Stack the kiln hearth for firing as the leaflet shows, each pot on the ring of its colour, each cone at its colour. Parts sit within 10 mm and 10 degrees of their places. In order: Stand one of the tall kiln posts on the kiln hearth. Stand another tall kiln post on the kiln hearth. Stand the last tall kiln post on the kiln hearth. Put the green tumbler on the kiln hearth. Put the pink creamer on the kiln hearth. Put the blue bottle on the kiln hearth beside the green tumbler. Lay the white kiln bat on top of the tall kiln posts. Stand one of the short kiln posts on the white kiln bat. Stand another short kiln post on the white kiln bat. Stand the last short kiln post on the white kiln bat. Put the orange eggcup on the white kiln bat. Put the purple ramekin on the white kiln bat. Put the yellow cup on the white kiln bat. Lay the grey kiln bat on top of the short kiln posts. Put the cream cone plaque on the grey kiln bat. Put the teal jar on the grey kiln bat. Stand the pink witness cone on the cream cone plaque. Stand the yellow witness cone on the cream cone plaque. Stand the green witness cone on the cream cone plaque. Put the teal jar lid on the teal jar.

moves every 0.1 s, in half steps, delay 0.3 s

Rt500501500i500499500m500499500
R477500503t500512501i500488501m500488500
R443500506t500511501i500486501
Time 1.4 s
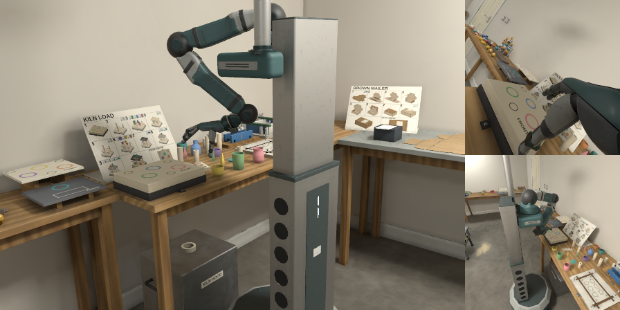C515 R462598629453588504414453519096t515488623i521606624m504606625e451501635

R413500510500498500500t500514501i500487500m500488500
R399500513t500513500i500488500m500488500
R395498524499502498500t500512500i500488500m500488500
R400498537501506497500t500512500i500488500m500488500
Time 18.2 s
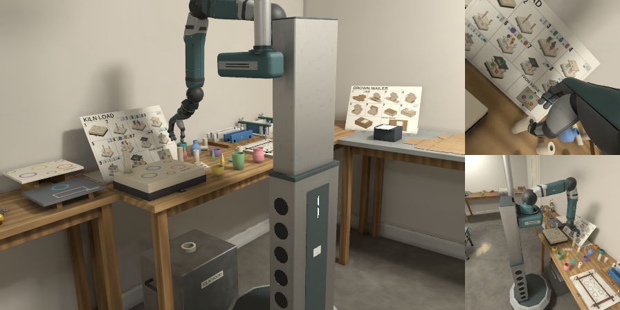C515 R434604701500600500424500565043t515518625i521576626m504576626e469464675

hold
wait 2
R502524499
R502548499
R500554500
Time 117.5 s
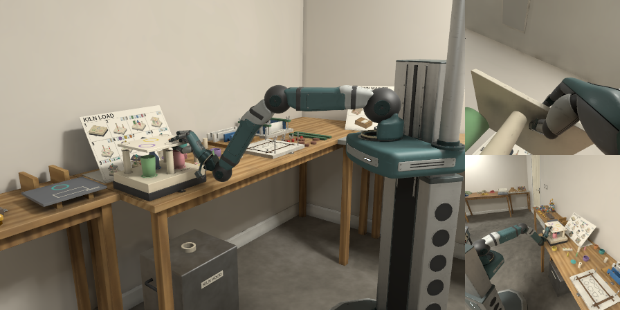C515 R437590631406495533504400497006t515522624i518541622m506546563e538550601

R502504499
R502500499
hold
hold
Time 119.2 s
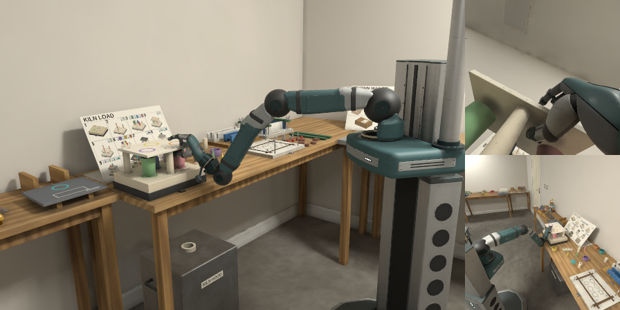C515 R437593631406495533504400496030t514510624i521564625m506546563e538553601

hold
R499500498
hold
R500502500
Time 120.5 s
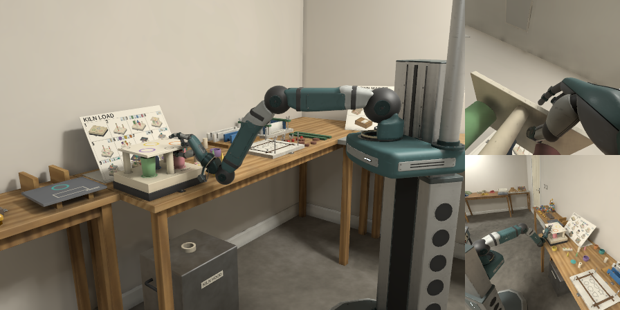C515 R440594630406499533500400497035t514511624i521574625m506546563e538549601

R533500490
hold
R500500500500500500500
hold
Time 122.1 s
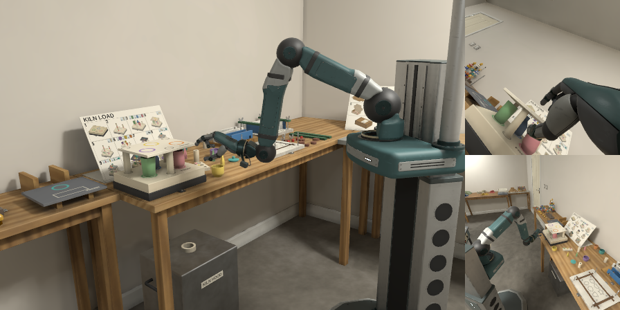C515 R470597611417551524450414511031t515515624i515578625m506544575e549509593

R534506461490494462500
R534506461492494462500
R533506459493494463500
R533506459493494463500
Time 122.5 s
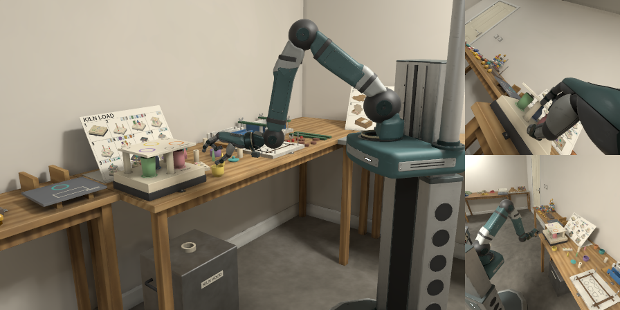C515 R478600602434574516428432514031t515515624i515578625m506544575e559495588

R533508459492494462500
R535508458494492461500
R534508461494492462500
R533508459494492462500
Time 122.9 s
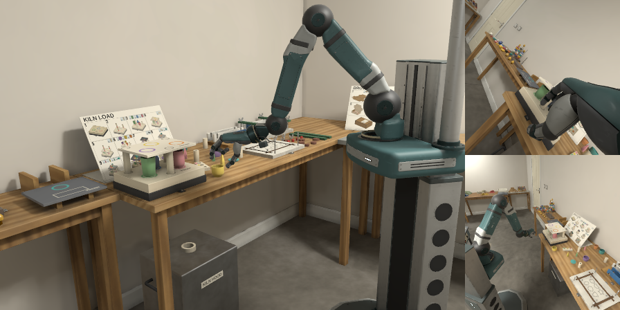C515 R487602593456590508411456514031t515515624i515578625m506544575e569486583

R530508462495494464500
R524508468496494470500
R517506476498496479500
R509502487498498487500
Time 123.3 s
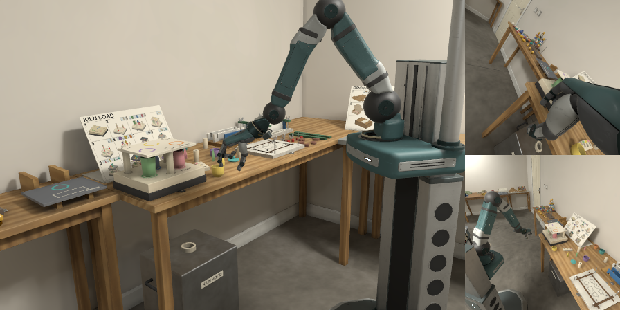C515 R495604584483599502402483510031t515515624i515578625m506544575e576481579

hold
hold
hold
B500500498
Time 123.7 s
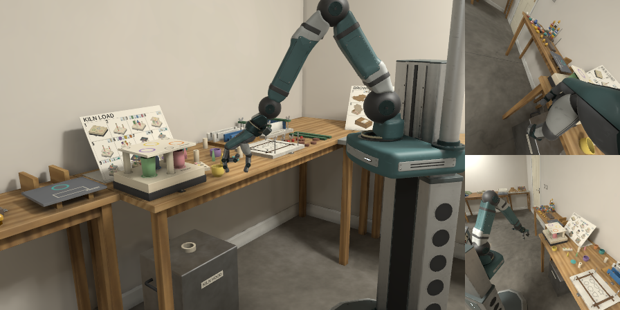C515 R500605579500600500400500507031t515515624i515578625m506544575e578479577

B500500491
B500500480
B500500470
B500500461
R501500502 B500500452
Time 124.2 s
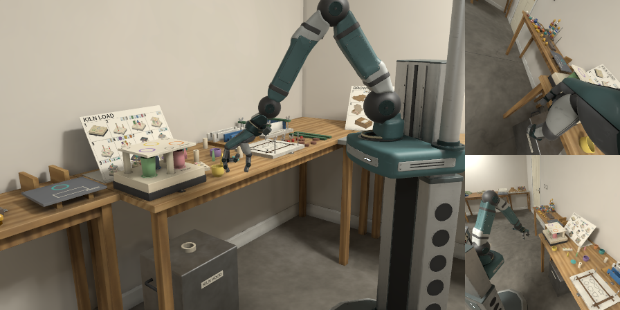C515 R500605580500600500400500508031t515515624i515578625m506544575e578479578

B500500444
B500500437
B500500431
B500500427
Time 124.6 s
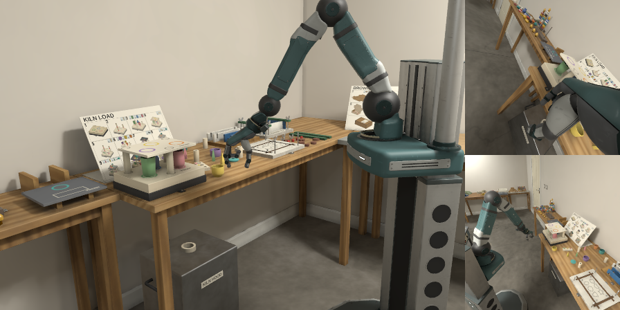C515 R501605596500600500402500520031t515515624i515578625m506544575e578479584

R501500502 B500500424
B500500422
B500500420
B500500421
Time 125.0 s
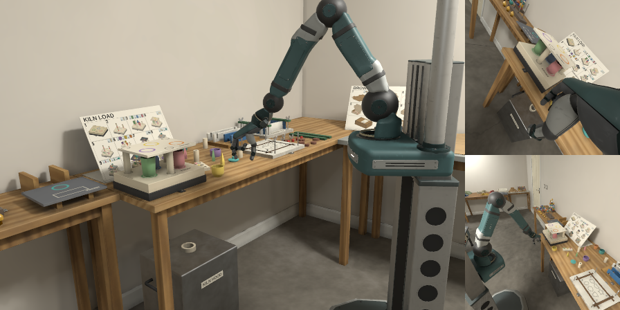C515 R508605623500600500408500539031t515515624i515578625m506544575e581479596

B500500423
B500500426
B500500431
R500500500 B500500437
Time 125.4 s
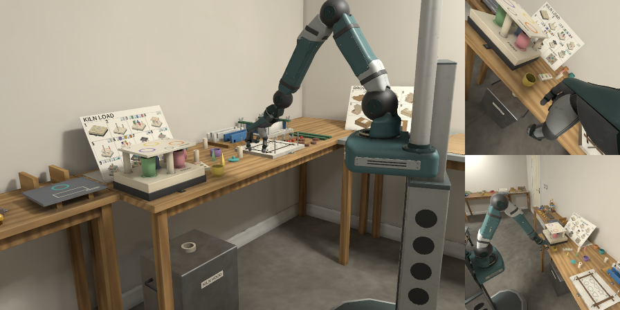C515 R523606652500600500420500560031t515515624i515578625m506544575e587479608

B500500444
B500500452
R500500500 B500500461
B500500470
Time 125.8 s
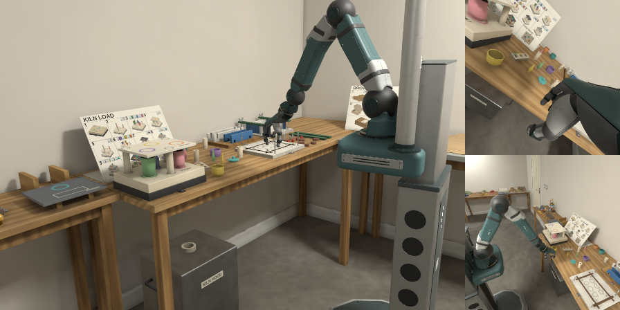C515 R541606673500600500435500576031t515515624i515578625m506544575e595479617

B500500480
R500500500 B500500490
R499500498 B503500497
B512500500
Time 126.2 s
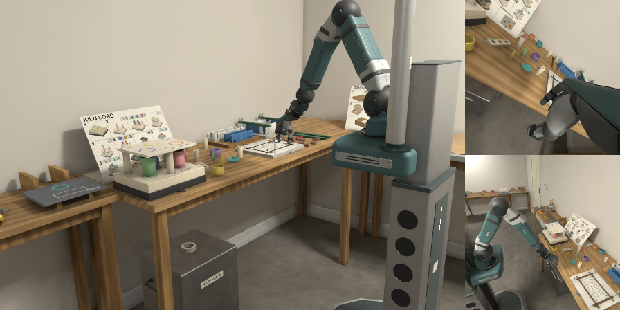C515 R554606684500600500445500584031t515515624i515578625m506544575e600479622

B525500501
B537500501
B546500501
B553500500
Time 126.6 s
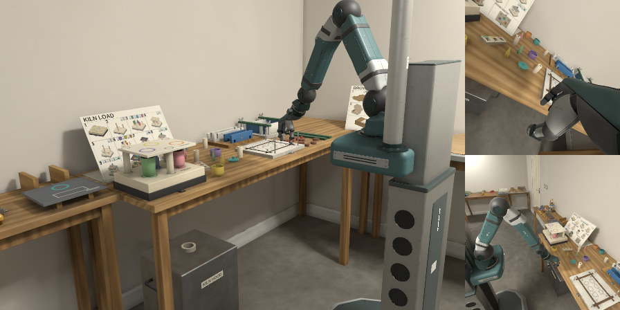C515 R555605687500600500447500585031t515515624i515578625m506544575e599479624

B559500500
B563500500
B564500500
B562500500
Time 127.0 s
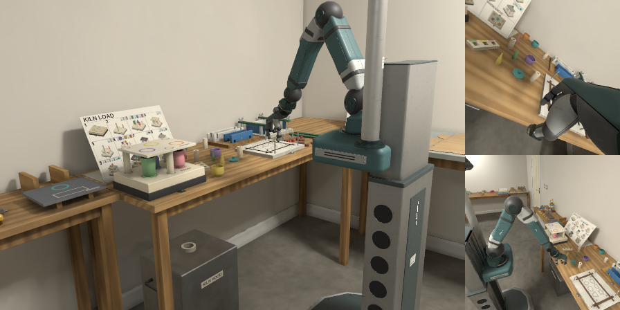C515 R540605700500600500446500584031t515515624i515578625m506544575e585479637

B558500501
B551500501
B543500500
B534500500
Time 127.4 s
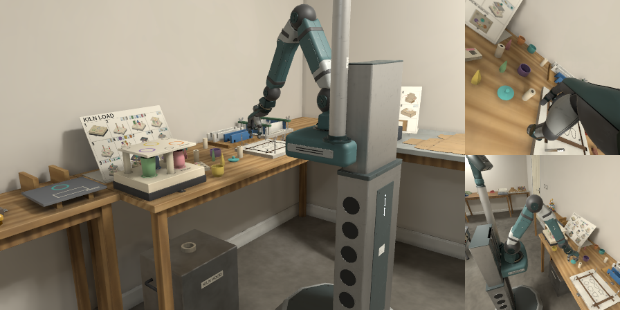C515 R520606719500600500446500584031t515515624i515578625m506544575e565479656

B522500500
B510500500
hold
hold
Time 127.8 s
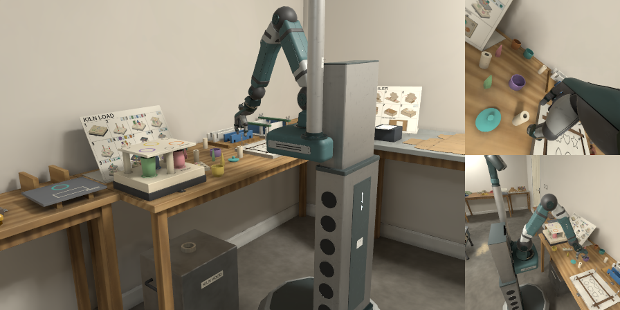C515 R505606733500600500446500584031t515515624i515578625m506544575e551479670

hold
hold
Ri500501500
Rt500495501i501507501m500500507
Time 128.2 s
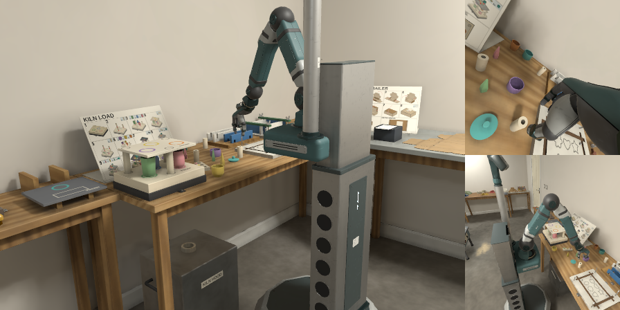C515 R504605734500600500446500584031t515515624i515578625m506544575e549479671

Rt500486502i503514502m499509529
Rt500479500i505521500m498537546
Rt500479498i505519498m498560540
Ri503512497m499553520
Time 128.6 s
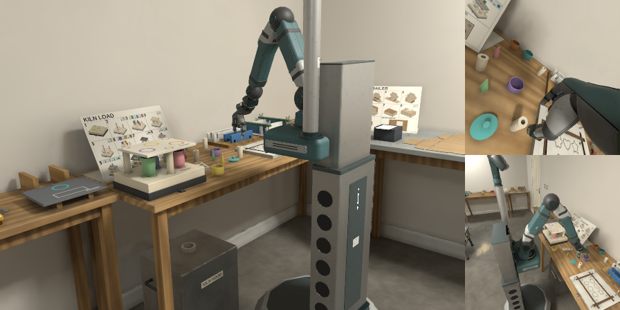C515 R504606734500600500446500584033t515514624i515581626m506543576e549479671

Rm500526503
Rm500510499
hold
Rm500503500
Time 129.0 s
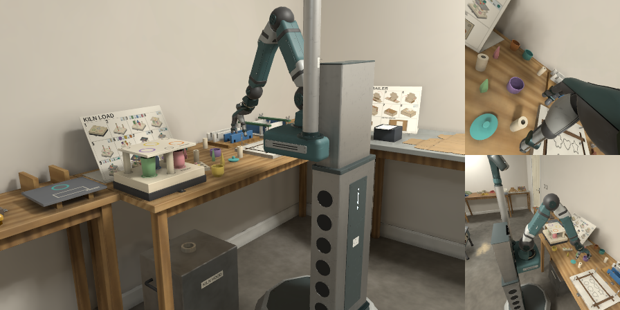C515 R504606734500600500446500584094t515490624i521603625m504596626e549479671

R500506500t500513501i500492500m500489500
R499524498t500515501i500489500m500487500
R498536496t500513500i500489500m500488500
R500534496500498500500t500511500i501490500m500488500
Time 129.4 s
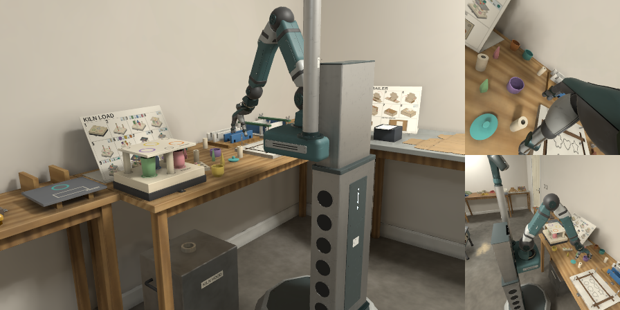C515 R504606734500600500446500584096t515489623i521603625m504606625e549479671

R501524497t500513500i501488500m500488500
Rt500513500i500489500m500488500
Rt500505500i500490500m500490500
R500500500t500503500i500495500m500495500
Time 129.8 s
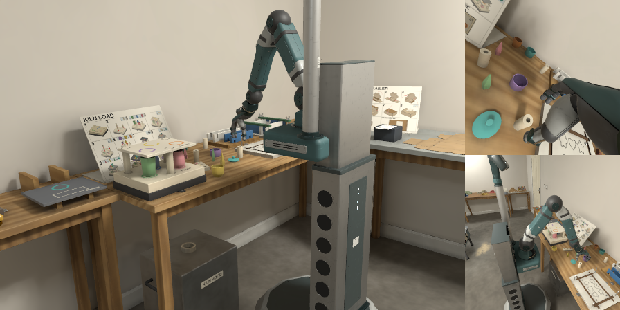C515 R504612734500600500446500584071t515505624i521590626m504591625e546482675

Rt500502500i500497500m500496500
Rt501506499i500496499
Rt500501500i500499500m500499500
Rt500501500
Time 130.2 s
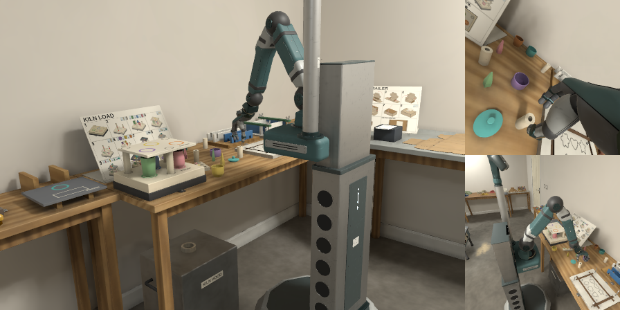C515 R504613734500600500446500584047t515515624i521577626m504577625e545483676

Rt500499500
R500508500
R500528500
R500544500
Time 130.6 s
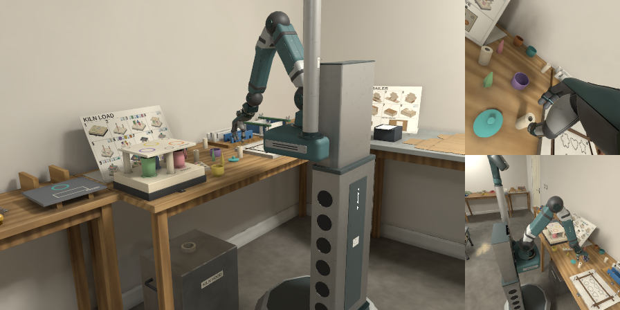C515 R504613734500600500446500584043t515518624i521576625m504576625e545483676

R501546502
R501542502
R500532500
R500520500
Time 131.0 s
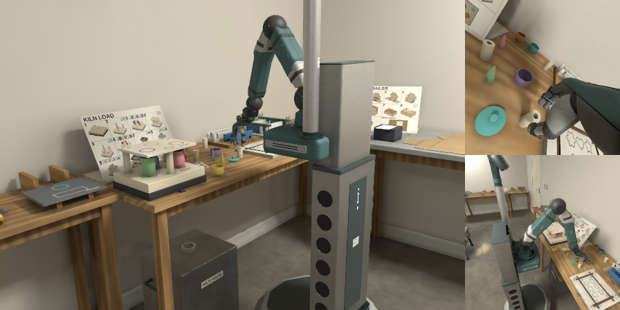C515 R504620734500600500446500584043t515518624i521576626m504576625e543486680

R500508500
R500502500
hold
hold
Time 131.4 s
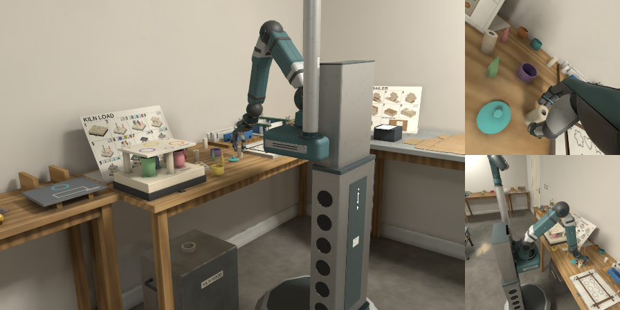C515 R504626734500600500446500584043t515518624i521576626m504576625e540491685

hold
Rt500504500i500495500m500495500
hold
Rt500504500i500494500m500495500
Rt500504500i500494500m500495500
Ri500494500m500495500
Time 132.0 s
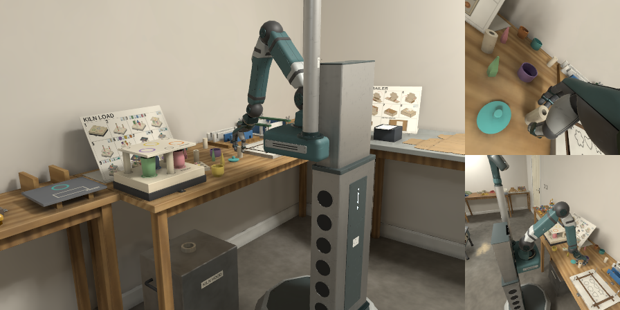C515 R504626734500600500446500584039t515520624i521573626m504573625e540491685

Rt500503500i500494500m500495500
Rt500503500i500494500m500495500
Rt500504500i500494500m500495500
Ri500494500m500495500
